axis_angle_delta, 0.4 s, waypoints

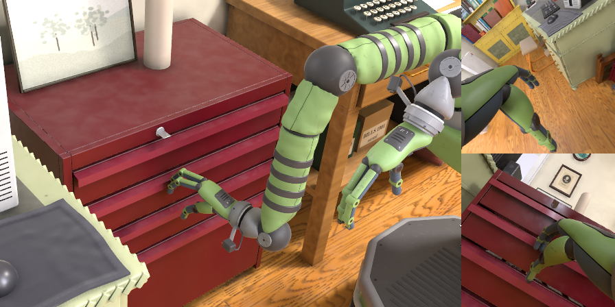R 633 -512 46, 17 -80 -57, 12 -56 82, 57, tips 15 5 146, 23 76 144, 6 80 145. L 610 -40 352, 0 0 -100, -100 0 0, 118, tips 15 27 141, 23 -110 144, 6 -110 144. Camera 1416 403 1034, -59 -58 -57, -74 66 10

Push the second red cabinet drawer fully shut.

right position: 0.1 -0.7 0.0; rotation: 0.70 -0.58 0.43 0.1; gripper: 5.6; thumb: 0.0 0.0 -0.1; index: 0.0 0.1 0.0; middle: 0.0 -0.4 -0.2
left position: 0.0 0.0 0.0; rotation: -0.41 -0.85 0.33 0.1
